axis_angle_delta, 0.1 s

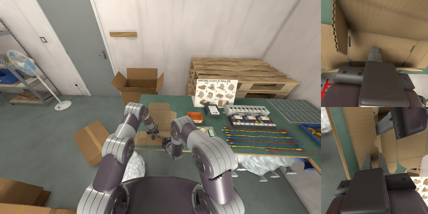R 456 -30 48, 74 30 -60, 63 2 78, 23. L 514 48 21, 10 -17 -98, 1 -99 17, 0. Base. Camera 24 0 844, 71 0 -70, 0 -100 0

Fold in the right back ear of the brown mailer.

right position: -0.1 0.0 -0.4; rotation: -0.06 1.00 0.02 0.6; gripper: 2.4
left position: 0.1 0.0 -1.1; rotation: 0.10 0.01 0.99 0.4
base: 0.0 0.0 0.0
